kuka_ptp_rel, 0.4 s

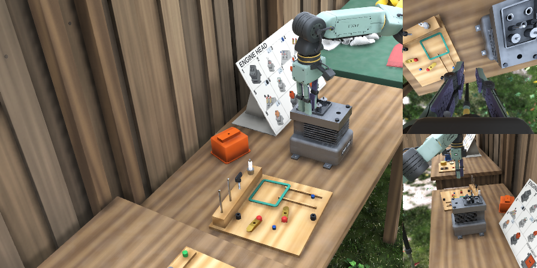R joints 39 115 -64 114 -56 101 -101, 554 167 266, 0 -1 -100, 10 -99 1, 22. Torso joints 618. Base. Camera -441 1065 1088, 73 -39 -56, -53 -84 -11

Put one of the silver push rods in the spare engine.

PTP_REL {A1 -18.49, A2 -2.36, A3 -8.32, A4 -8.96, A5 -6.69, A6 -1.05, A7 4.11}
SET_torso({t1 0.9})
